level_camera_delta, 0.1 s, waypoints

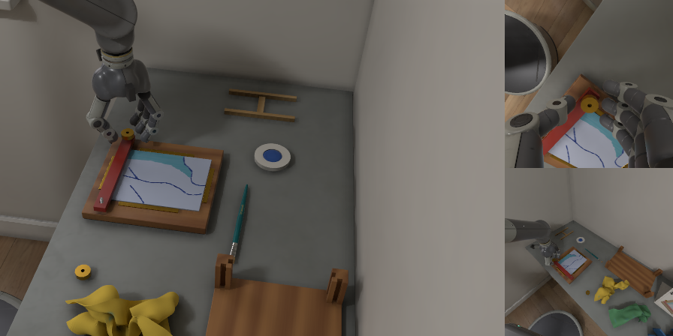R -221 842 978, 0 100 0, 87 0 50, 39, tips 0 -32 176, 30 29 178, 0 30 178, -30 30 178. Base. Camera 905, 4 69 72, 100 -6 0

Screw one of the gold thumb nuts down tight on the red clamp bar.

R499500498500425500501t500500500i500500500m500500500r500500500 B500500499
